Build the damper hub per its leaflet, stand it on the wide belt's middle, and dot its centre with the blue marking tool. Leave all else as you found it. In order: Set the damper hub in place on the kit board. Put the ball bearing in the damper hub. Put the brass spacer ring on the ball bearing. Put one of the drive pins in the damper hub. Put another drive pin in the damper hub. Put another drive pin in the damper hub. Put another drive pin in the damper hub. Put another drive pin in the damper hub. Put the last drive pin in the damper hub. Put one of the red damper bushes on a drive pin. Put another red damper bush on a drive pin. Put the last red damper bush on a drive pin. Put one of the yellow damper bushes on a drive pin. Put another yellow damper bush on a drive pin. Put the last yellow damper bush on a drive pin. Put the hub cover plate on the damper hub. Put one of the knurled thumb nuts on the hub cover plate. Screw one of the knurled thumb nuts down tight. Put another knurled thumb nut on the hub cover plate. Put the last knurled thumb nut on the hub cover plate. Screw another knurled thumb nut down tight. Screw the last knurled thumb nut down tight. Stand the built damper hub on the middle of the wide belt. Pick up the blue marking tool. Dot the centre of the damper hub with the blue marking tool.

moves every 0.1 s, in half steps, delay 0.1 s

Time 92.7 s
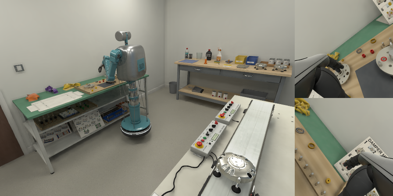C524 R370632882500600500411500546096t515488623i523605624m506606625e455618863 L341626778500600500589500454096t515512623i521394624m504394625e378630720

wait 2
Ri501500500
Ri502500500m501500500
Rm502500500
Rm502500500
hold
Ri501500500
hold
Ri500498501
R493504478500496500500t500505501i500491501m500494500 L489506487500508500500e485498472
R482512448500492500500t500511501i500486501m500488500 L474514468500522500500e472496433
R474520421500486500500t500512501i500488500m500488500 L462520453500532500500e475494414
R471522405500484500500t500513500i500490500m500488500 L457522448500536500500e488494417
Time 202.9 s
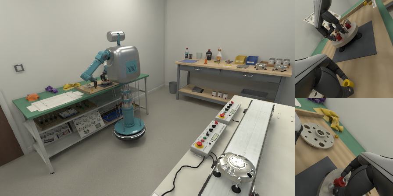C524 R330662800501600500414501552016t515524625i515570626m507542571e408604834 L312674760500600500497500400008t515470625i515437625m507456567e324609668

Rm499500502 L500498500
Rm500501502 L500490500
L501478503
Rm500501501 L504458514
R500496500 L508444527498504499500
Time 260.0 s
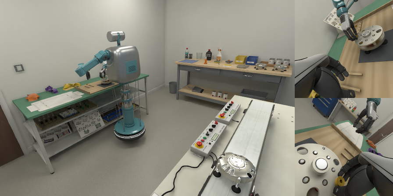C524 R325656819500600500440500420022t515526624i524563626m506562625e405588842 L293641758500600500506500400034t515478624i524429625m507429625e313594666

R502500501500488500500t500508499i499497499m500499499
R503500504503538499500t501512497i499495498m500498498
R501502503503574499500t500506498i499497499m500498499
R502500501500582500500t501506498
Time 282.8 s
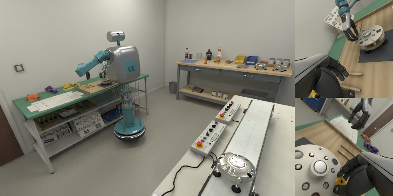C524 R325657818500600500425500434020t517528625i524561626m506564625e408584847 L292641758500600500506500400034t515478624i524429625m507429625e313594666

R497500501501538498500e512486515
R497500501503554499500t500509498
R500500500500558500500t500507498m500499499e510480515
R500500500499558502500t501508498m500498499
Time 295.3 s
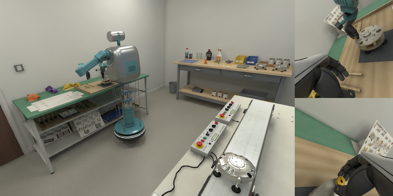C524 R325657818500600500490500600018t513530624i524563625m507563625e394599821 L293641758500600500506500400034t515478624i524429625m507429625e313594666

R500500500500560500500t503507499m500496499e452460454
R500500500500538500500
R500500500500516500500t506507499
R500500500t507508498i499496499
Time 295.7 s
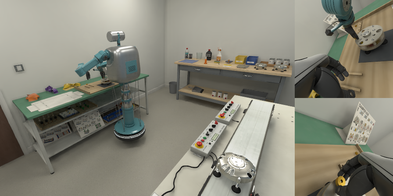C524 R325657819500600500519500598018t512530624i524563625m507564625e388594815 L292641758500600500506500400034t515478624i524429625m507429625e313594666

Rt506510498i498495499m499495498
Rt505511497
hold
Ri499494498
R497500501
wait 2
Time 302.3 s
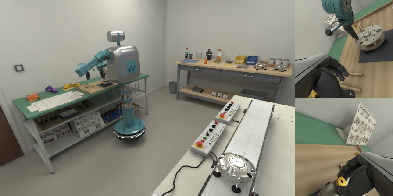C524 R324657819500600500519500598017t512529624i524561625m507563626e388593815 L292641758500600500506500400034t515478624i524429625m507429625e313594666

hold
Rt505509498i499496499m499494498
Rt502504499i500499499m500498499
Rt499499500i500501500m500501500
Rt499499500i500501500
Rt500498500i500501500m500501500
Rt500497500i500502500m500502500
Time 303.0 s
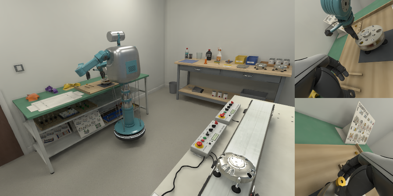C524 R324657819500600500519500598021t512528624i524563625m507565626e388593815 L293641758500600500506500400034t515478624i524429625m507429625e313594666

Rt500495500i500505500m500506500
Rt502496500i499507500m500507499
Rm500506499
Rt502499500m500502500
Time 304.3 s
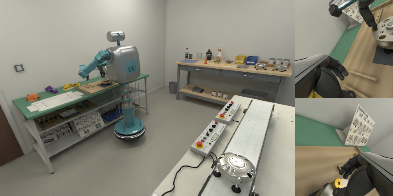C524 R324652819500600500516500599035t515522624i523572625m507572625e388592817 L282649774501600500531500405038t515479624i524427625m507427625e313604681

R513488532500466500500 L450540582499462502500
R519498549500466500500 L450538582501462503500
R525506563500464500500 L450538582501462503500
R531510573500462500500 L449538579501462503500
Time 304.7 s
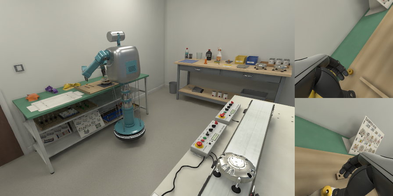C524 R328650827500600501490499600038t515520624i523573625m507574625e394590830 L272657791501600500556499417038t515479624i524427625m507427625e314610702

R534514581498462499500e569488575 L452536574501464503500
R536516587498464499500e572484570 L459532564501468503500
R537516588500464500500e576484563 L477518540501480503500
R537516588500464500500e578486555 L493508514
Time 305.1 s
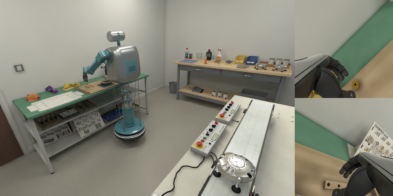C524 R335653844500600500463500593038t515520624i523573625m507574625e409588846 L263664806501600500574499433038t515479624i524427625m507427625e317606726

R536516587500462500500e577484547
R536516587500462500500e574486539 L498500499
R536516589499464502500e569484532
R538516590499464502500e563482526
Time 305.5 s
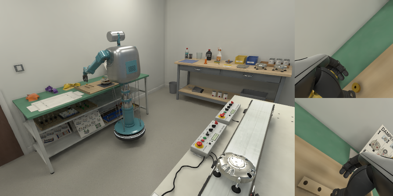C524 R343656863500600500439500579038t515520624i523573625m507574625e425585856 L262665806500600500575500434038t515479624i524427625m507427625e318605729

R537516588500462500500e551482520
R535516584500462500500
R531516578500464500500
R530518568500464500500
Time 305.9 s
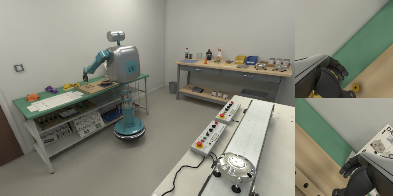C524 R351660882500600500419500559038t515520624i523573625m507574625e436581861 L262665806500600500575500434038t515479624i524427625m507427625e318605729

R525520556499466502500
R519520546499468502500
R511516531502478501500
R502508513502490501500
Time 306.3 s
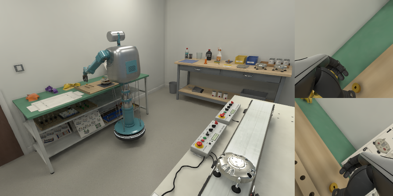C524 R356664893500600500408500539038t515520624i523573625m507574625e437581861 L262665806500600500575500434038t515479624i524427625m507427625e318605729

R499502502
hold
hold
L502516501
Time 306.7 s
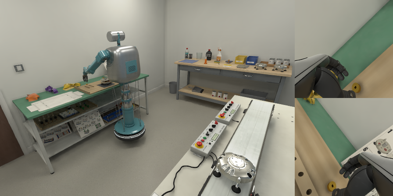C524 R356665894499600500407499536038t515520624i523573625m507574625e436582861 L262665806500600500575500434038t515479624i524427625m507427625e318605729

L502540501
L504550500
L502544501
L500530500
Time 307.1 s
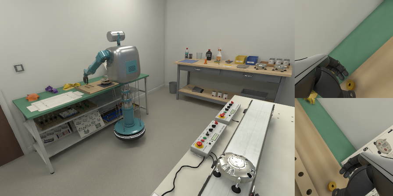C524 R356665894500600500407500536038t515520624i523573625m507574625e436582861 L263673806500600500575500434038t515479624i524427625m507427625e320605732

L500512500
hold
hold
Lt500495500i500505500m500504500
hold
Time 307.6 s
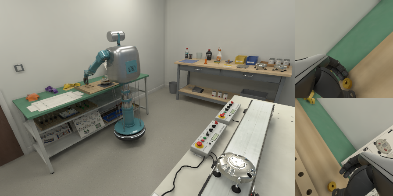C524 R356665894499600500407499536038t515520624i523573625m507574625e436582861 L263675806500600500575500434038t515479624i524427625m507427625e321605734

Li500505500m500504500
Lt500496500i500505500m500504500
Li500505500m500504500
Lt500497500i500505500m500504500
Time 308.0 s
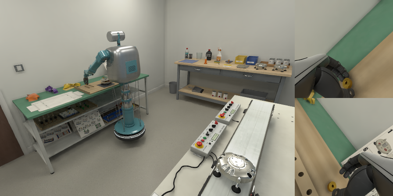C524 R356665894499600500407500536038t515520624i523573625m507574625e436582861 L263675806500600500575500434027t515474624i524433625m507432625e321605734

Lt500497500i500505500m500504500
Lt500496500i500505500m500504500
Lt500501500i500501500m500502500
Lt500497499i500502499
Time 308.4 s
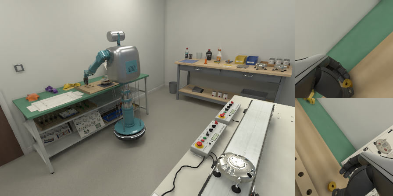C524 R356665894500600500407500536038t515520624i523573625m507574625e436582861 L263675806500600500575500434020t515472625i524438626m507437625e321605734

Lt500492498i499504499m500502499
Lt501488497i499505498m500504498
L500496500t501490497
L500486500t501490497i499506498m499505498
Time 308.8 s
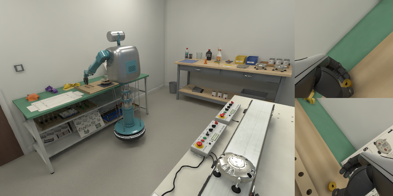C524 R356665894500600500407500536038t515520624i523573625m507574625e436582861 L263675806500600500575500434018t515471624i524438625m507437625e321605734

L515472497500502500500t501490498
L540458492500506500500
L568456486500506500500
L590464480500506500500
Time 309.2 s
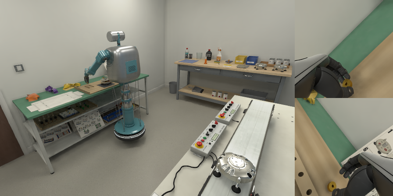C524 R356665894499600500407500536038t515520624i523573625m507574625e436582861 L268668805500600500574500432018t515470624i524439625m506437625e320608727

L603470477501506498500e514538435
L604472478499506497500e516530445
L604472478e518526457
L606472479498504499500
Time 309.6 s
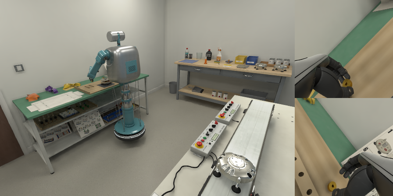C524 R356665894499600500407500536038t515520624i523573625m507574625e436582861 L290662801500600501571501429018t515470624i524439625m506437625e323617713

L606472479498506499500
L606472479498506499500
L604474478499506497500
L604474478
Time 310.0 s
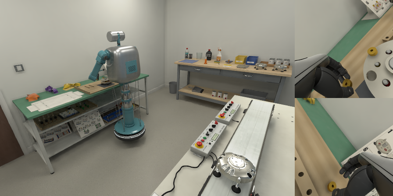C524 R356665894499600500407500536038t515520624i523573625m507574625e436582861 L312655796499600500568501427018t515470624i524439625m506437625e329622706

L598484482500504500500
L587498485500506500500
L560504489
L528502494498502499500
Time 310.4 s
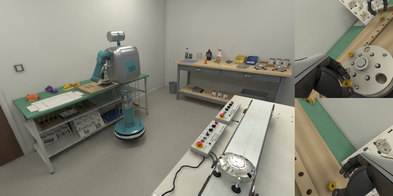C524 R356665894499600500407499536038t515520624i523573625m507574625e436582861 L332653792500600501566501425018t515470624i524439625m506437625e336626704

R500500500
hold
hold
R500516500e490504497 L501502503
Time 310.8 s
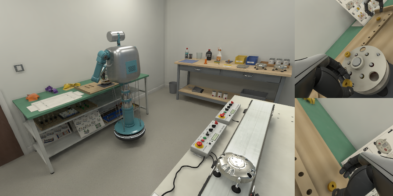C524 R356665894500600500407500536038t515520624i523573625m507574625e436582861 L334653791500600500565500424018t515470624i524439625m506437625e337627704

R500540500 L501504507
R500550500 L501504507
R500546500501500498500 L501504503
R500530500 L500504500
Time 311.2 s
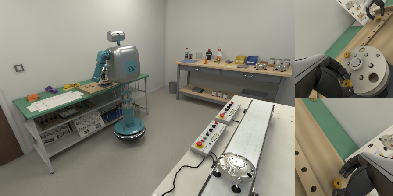C524 R356673894500600500407500536038t515520624i523573625m507574625e434586859 L334654793500600500565500424018t515470624i524439625m506437625e337627705

R500514500500500500500 L501508498
L500510500
L500510500
hold
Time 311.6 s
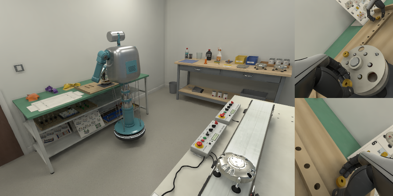C524 R356676894500600500407500536038t515520624i523573625m507574625e432589857 L334655793500600500565500424018t515470624i524439625m506437625e338628704

hold
Rt500504500i500498500m500497500 L500506500
Rt500506500i500496500m500495500
hold
Rt500504500i500496500m500495500
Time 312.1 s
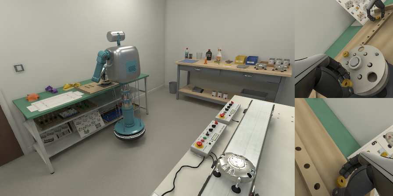C524 R356676894500600500407500536033t515523624i523571625m507571625e432589857 L334655793500600500565500424017t515470624i524439625m506437625e338628704

Rt500504500i500497500m500495500
Rt500504500i500496500m500495500
Rt500504500i500497500m500495500
Rt500501500i500496500m499500500
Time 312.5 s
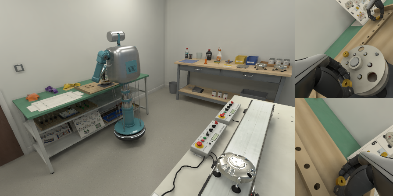C524 R356676894500600500407500536023t515528624i523567625m507565625e432589857 L334655793500600500565500424017t515471624i524439625m506437625e338628704

Rt500499500m500501500
Ri500496501
Rt500503499i500501500m500498499
Rt500507498i500499499m500496499 Lt500490497m501504499
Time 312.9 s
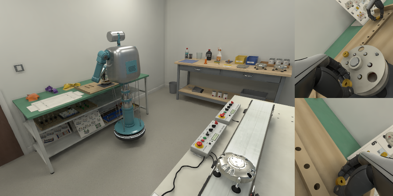C524 R356675894500600500407500536022t515528625i524564626m507565625e432589857 L334655793500600500565500424017t515471624i524439625m506437625e338628704

hold
Rt500504499m500498499
Rt500505499i500498499m500497499
Rt500506499
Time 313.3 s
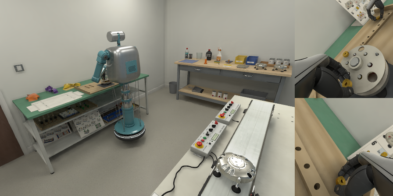C524 R356676894500600500407500536019t515530624i524564625m507564625e432589857 L334655793500600500565500424018t515471624i524439625m507437625e338628704

Ri499497500m500496499
R498498499i499497500
R498488499t500507498
R499480502500496500500m499495498
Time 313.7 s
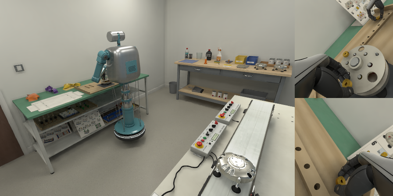C524 R356675894500600500407500536019t515530624i523564625m507564625e432589857 L334655793500600500565500424018t515471624i524439625m507437625e338628704

R500482500500486500500i500497499
R500484496500474500500t501508498
R499484488500466500500
R500482479500464500500
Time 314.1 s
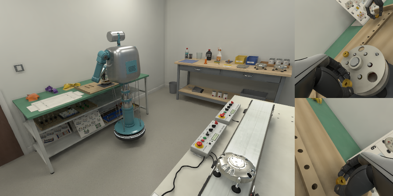C524 R356672893500600500404500527018t515530624i524563625m506564625e434589858 L334655793500600500565500424018t515471624i524439625m507437625e338628704

R500484470500464500500t500508498i499497499
R499486463500464500500
R497486455498464499500t500509498
R497486451498464499500m500495498e504492505
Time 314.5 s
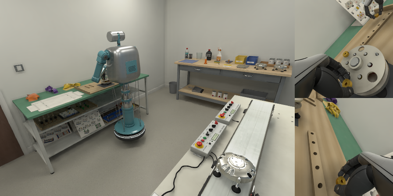C524 R356668888500600501400500500018t515530624i523563625m506564625e436589858 L334655793500600500565500424018t515471624i524439625m507437625e338628704

R498486444500464500500e506490506 Le493496496
R498486440500464500500i500496499
R497486437500464500500
R497486437498462499500
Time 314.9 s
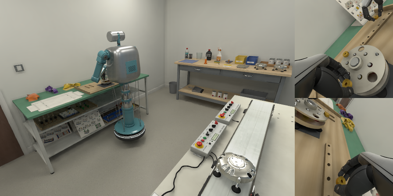C524 R355665876500600501404500474018t515530624i524563625m506564625e437588859 L334655793500600500565500424018t515471624i524439625m507437625e337627704

R497484437498462499500m500494498
R496484435498464499500
R498486436500464500500
R498486436500464500500
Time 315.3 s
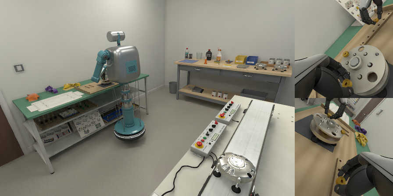C524 R355662862500600500414500448018t515530624i524563625m506564625e437587859 L334655793500600500565500424018t515471624i524439625m507437625e337627704

R497486437498464499500e482492500
R497484437498462499500
R495484436500462500500
R496486435500464500500
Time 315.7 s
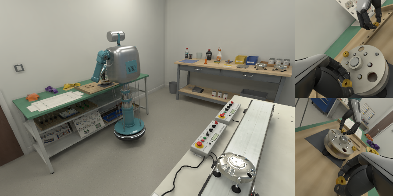C524 R354658848500600500432500427018t515530624i524563625m506564625e434586859 L334655793500600500565500424018t515471624i524439625m507437625e337627704

R497486437498464499500
R497484437498464499500
R497484437500464500500
R497486437500462500500
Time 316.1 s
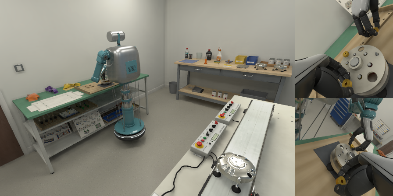C524 R353655834500600500454500411018t515530624i524563625m506564625e429586857 L334655793500600500565500424018t515471624i524439625m507437625e337627704

R499488443498462499500
R499492447498464499500e462494487
R497494453500466500500
R497496458500466500500 Lt501489497i499504499
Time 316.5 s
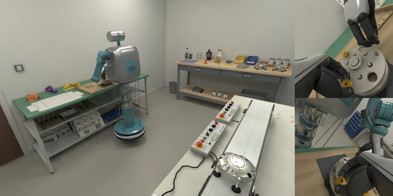C524 R353653822500600500480500402018t515530624i524563625m506564625e422586855 L334655793500600500565500424018t515471624i524439625m507437625e337627704

R497504462500466500500
R498510470500468500500
R499508484501480498500
R500502496
